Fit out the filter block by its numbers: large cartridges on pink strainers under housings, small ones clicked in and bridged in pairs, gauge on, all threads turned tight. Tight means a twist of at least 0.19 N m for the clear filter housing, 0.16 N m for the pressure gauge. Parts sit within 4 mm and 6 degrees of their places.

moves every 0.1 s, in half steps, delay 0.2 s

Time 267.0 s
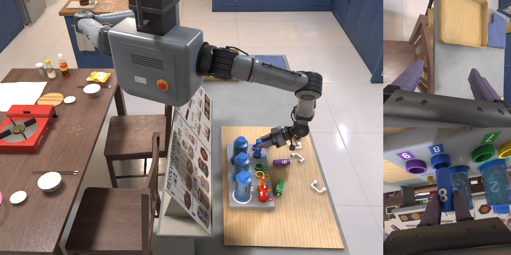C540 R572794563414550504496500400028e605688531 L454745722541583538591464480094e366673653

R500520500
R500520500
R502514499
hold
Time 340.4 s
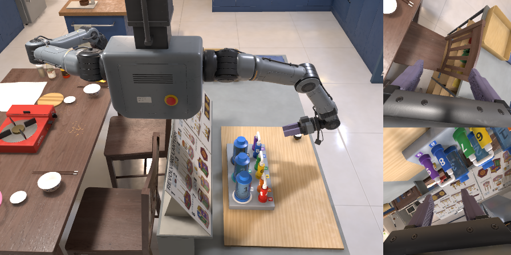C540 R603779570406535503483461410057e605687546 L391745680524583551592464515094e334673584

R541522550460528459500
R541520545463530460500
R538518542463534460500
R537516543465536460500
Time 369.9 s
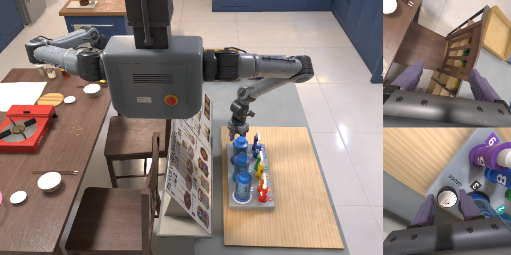C540 R549804578500600500580500441050e603685558 L391745680524583551592464515094e334673584

R500500500500392500500
R500498500500396500482
R500500500500408500500e503502493
hold
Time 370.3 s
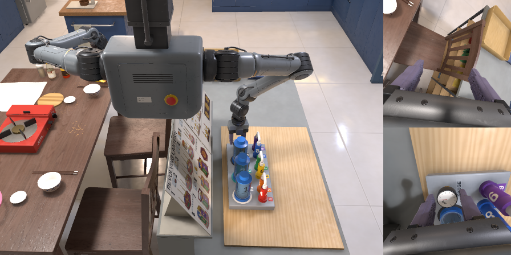C540 R549804578500600500598500519050e602683560 L391745680524583551592464515094e334673584

R502500499500520500500
R500500500500570500500
R500500500500594500500
R500500500500604500492
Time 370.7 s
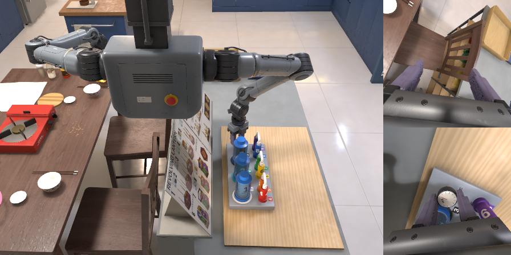C540 R549804578500600500587500549039e602684559 L391745680524583551592464515094e334673584

R500500500500606500500e501504494
R500500500500606500500
R500500500500606500500
R500500500500606500500
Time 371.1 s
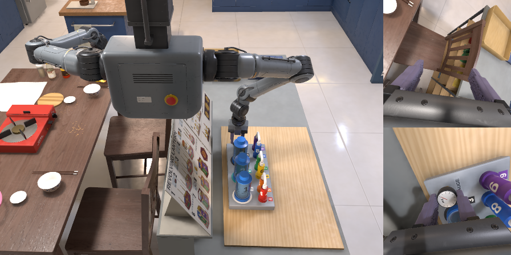C540 R549804578500600500597500476039e603685557 L391745680524583551592464515094e334673584

R500500500500606500500
R498500501500606500500e501502497
R498500501500606500500
R498500501500606500500
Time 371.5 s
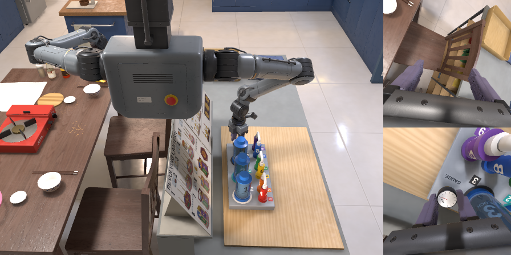C540 R549804578500600500550500413039e603687555 L391745680524583551592464515094e334673584

R498500501500606500500
R498500501500600500500
R498500501500590500500
R498500501500578500500e500500500
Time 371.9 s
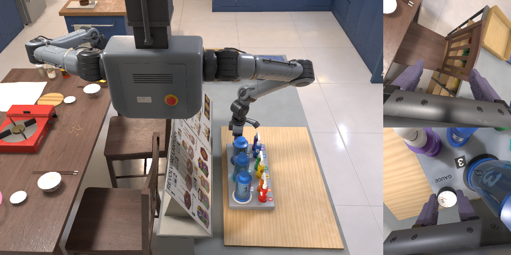C540 R549804578500600500472500404039e603687553 L391745680524583551592464515094e334673584

R498500501500568500500
R499500503500562500500
R499500503500562500500
R501500502500564500500
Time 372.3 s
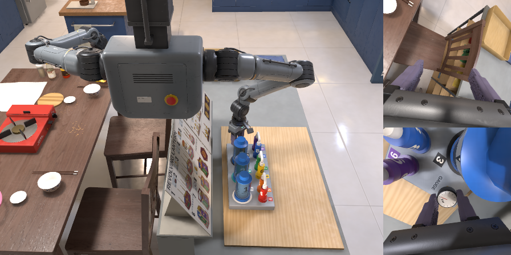C540 R549804578500600500423500436039e603688552 L391745680524583551592464515094e334673584

R502500499499564498500
R501500497499548498500
R500500500500526500500
hold
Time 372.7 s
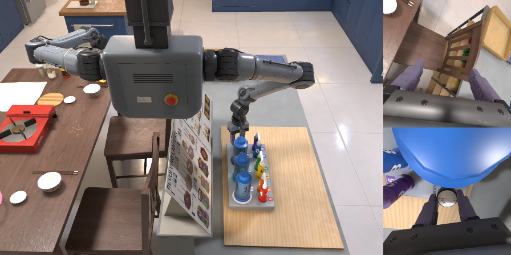C540 R549804578500600500403500476040e603689551 L391745680524583551592464515094e334673584

hold
R500500500500502500511
hold
hold
hold
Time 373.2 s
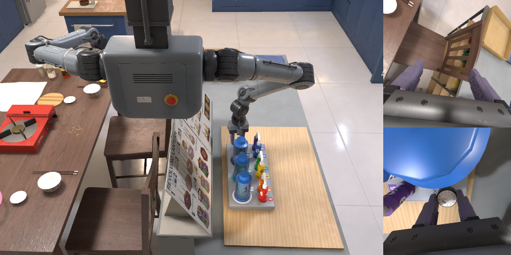C540 R549804578500600500401500486039e603689551 L391745680524583551592464515094e334673584

hold
hold
hold
hold
R500476500
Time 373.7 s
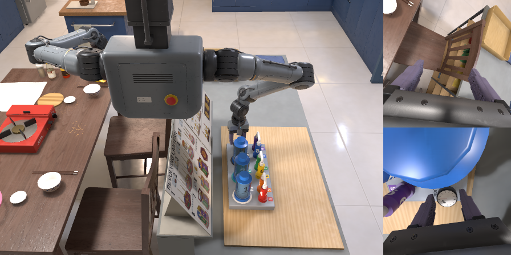C540 R549804578500600500401500487050e603689551 L391745680524583551592464515094e334673584

R504450502500500500540
R520430516500500500540
R535426532500500500540
R558448554500500500540
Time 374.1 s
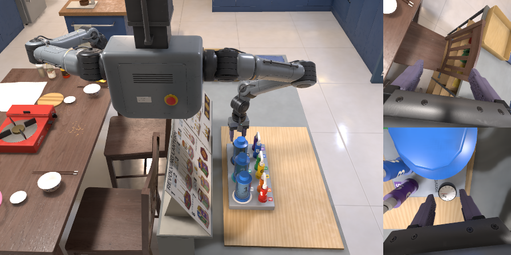C540 R549797578500600500401500487050e605686550 L391745680524583551592464515094e334673584

R573474567500500500540
R582486573500500500530
R580488575
R574490569e497490518
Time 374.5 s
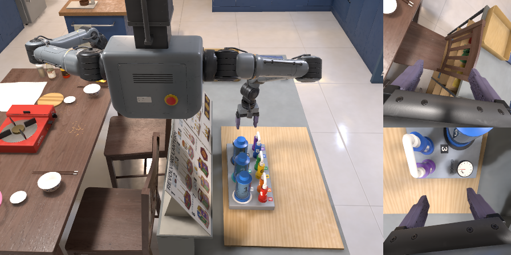C540 R563787591500600500401500487086e607679546 L391745680524583551592464515094e334673584

R565490561
R552492548
R538496533
R520498516
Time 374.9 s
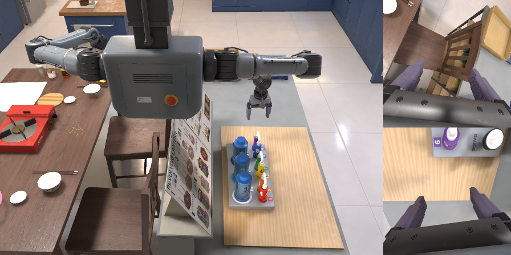C540 R578784605500600500401500487090e607676549 L391745680524583551592464515094e334673584

hold
hold
hold
hold
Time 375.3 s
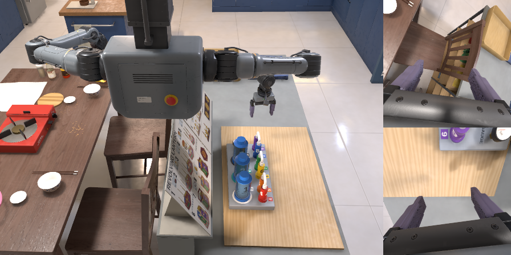C540 R582784608500600500401500487094e607676550 L391745680524583551592464515094e334673584

hold
hold
hold
hold
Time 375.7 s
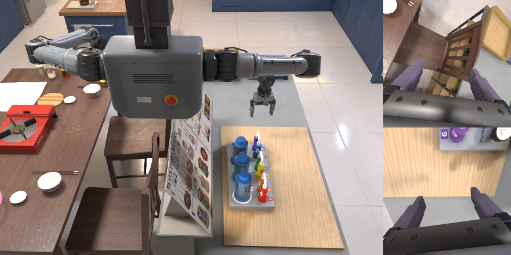C540 R582784608500600500401500487094e607676550 L391745680524583551592464515094e334673584

hold
hold
hold
hold
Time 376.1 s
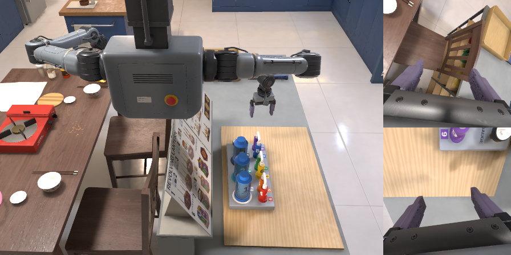C540 R582784608500600500401500487094e607676550 L391745680524583551592464515094e334673584

done
